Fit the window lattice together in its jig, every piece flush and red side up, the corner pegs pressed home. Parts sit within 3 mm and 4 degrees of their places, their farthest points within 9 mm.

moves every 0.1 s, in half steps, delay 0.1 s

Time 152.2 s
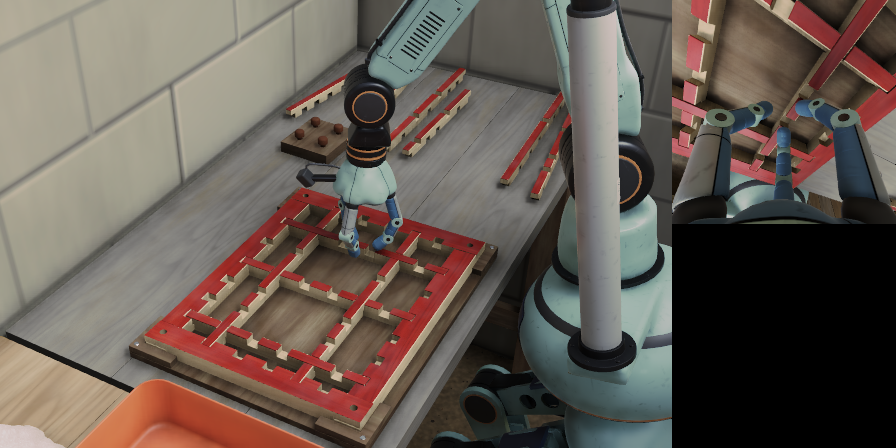C535 R510710534498600497549503587033t500477646i522512648m478512647e567581537

R528460541500484500500i499500499m501500500
R543476566500474500500t500499500m501500500
R555490579501468498500
R558498581503464499500
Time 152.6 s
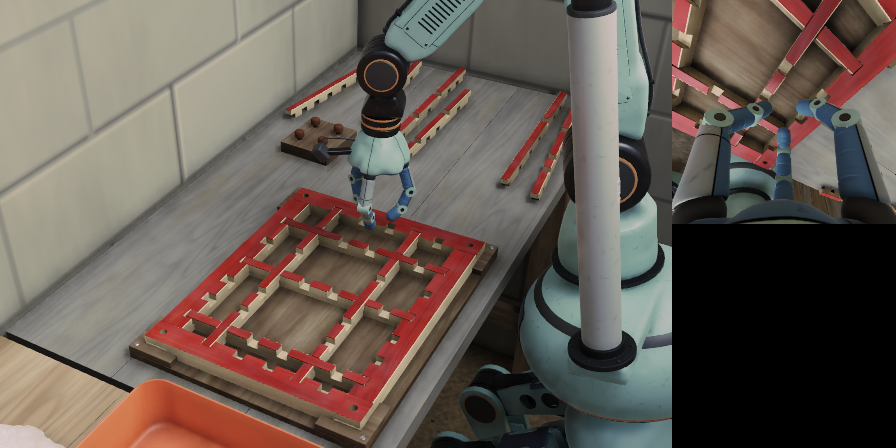C535 R516703543498600496539504592034t500476646i522512647m478512647e578579536

R563500576503462499500
R566500574503464499500
R571500574503464499500
R575502572503462499500
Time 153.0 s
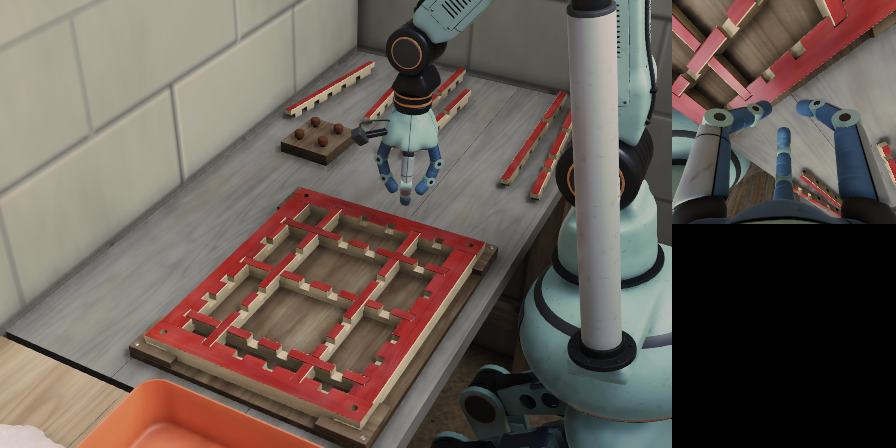C535 R531703561499600496510504599034t500476646i522512647m478512647e584577534

R576502570504462497500
R577500568504464497500
R577500566504464497500
R578502565503462499500
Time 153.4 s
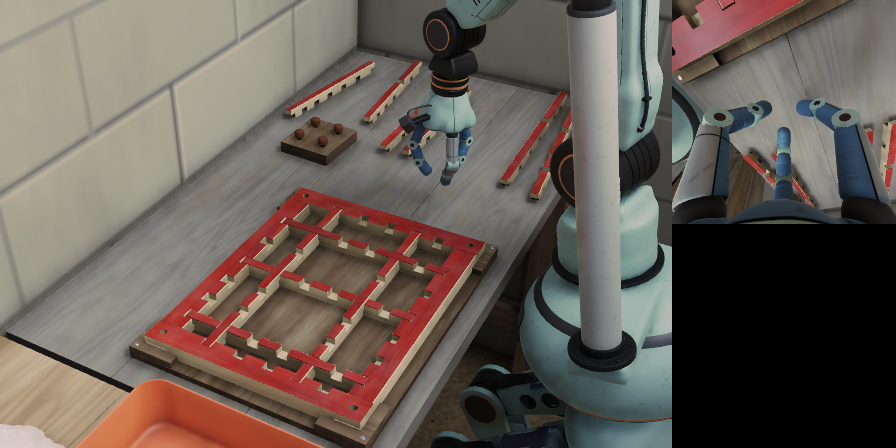C535 R548703575499600497483503598034t500476646i522512647m478512647e586577531

R578502565503462499500
R580502566502462497500
R580500566502464497500
R580500566504464497500
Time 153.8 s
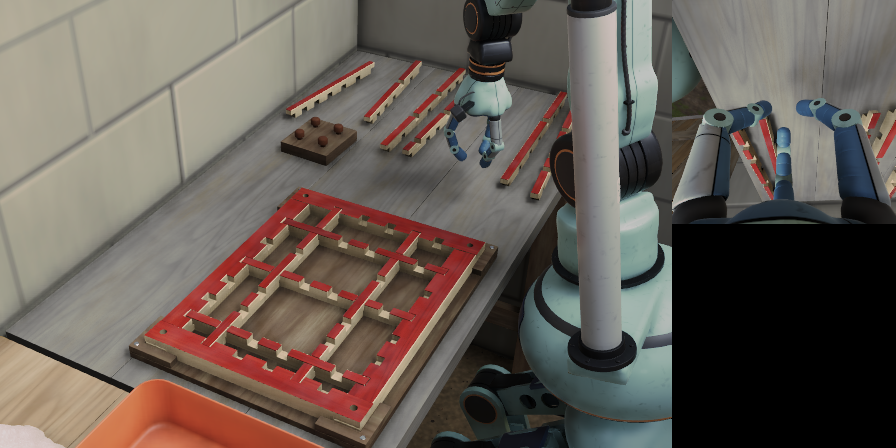C535 R565703589500600497456503590034t500476646i522512647m478512647e583577532

R579500563504464497500
R579502563502462497500
R580502566501462498500
R580500566501464498500
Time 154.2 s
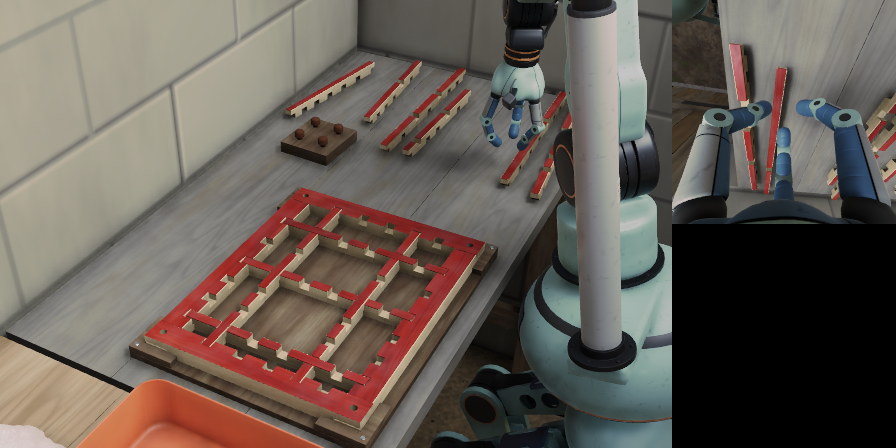C535 R582703602500600498433501574034t500476646i522512647m478512647e580578540

R578500565502464497500
R578502562502464497500
R574508560501466498500
R565516555501468498500
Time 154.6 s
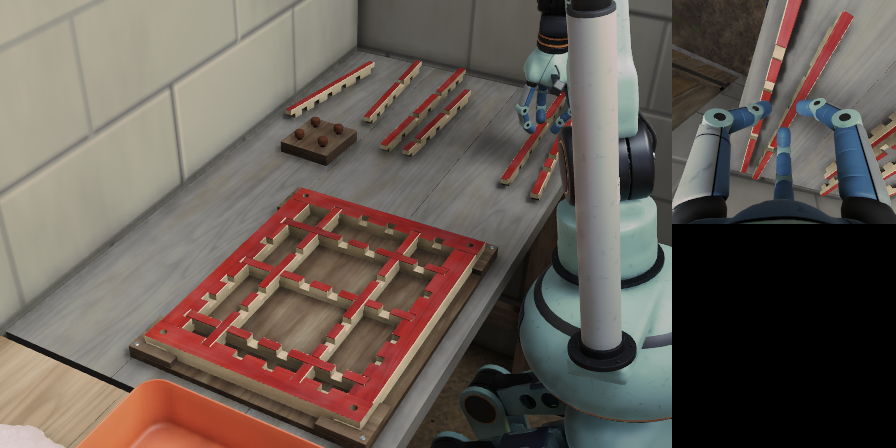C535 R599703615500600498416501554034t500476646i522512647m478512647e582581552

R544528536501478498500
R522536517501488498500
R508528507
R501516503
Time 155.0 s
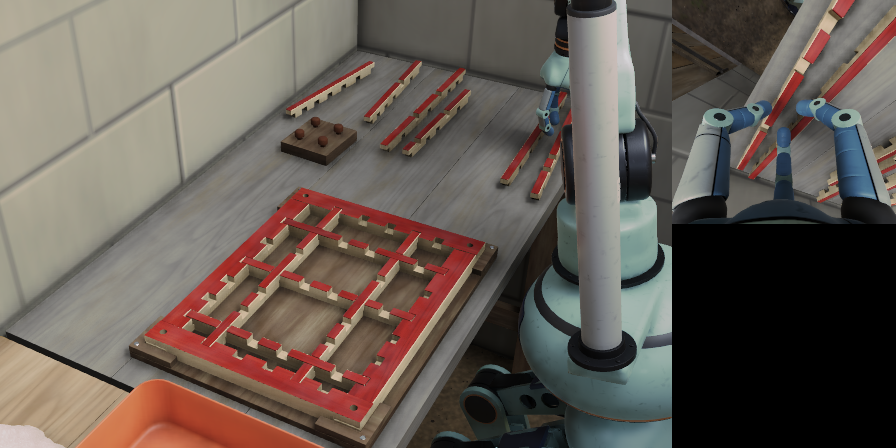C535 R607709622500600498409501542034t500476646i522512647m478512647e586584564

R498508499
hold
R500502500
hold
hold
